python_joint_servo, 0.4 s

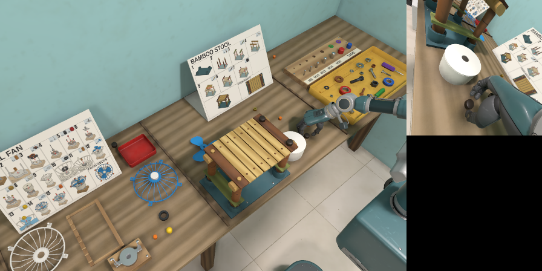R joints 59 75 -83 91 109 -37 -46, 502 -337 26, 0 0 -100, 70 72 0, 33, tips 15 23 124, 24 71 125, 6 71 125, -10 40 66, -21 39 60. Torso joints 704. Base. Camera 77 578 1181, 48 -37 -80, -61 -79 0
arm.servo_j([1.022, 1.312, -1.447, 1.597, 1.902, -0.638, -0.808])
arm.gripper.move(0.033)
arm.move_thumb(0.015, 0.023, 0.124)
arm.move_index(0.024, 0.071, 0.125)
arm.move_middle(0.006, 0.071, 0.125)
arm.move_ring(-0.010, 0.040, 0.066)
arm.move_little(-0.021, 0.039, 0.060)
torso.move(0.704)
base.move(0.000, 0.000, 0.000)

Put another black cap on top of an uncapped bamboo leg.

arm.servo_j([1.014, 1.309, -1.448, 1.592, 1.904, -0.629, -0.816])
arm.move_index(0.023, 0.072, 0.125)
arm.move_ring(-0.010, 0.040, 0.065)
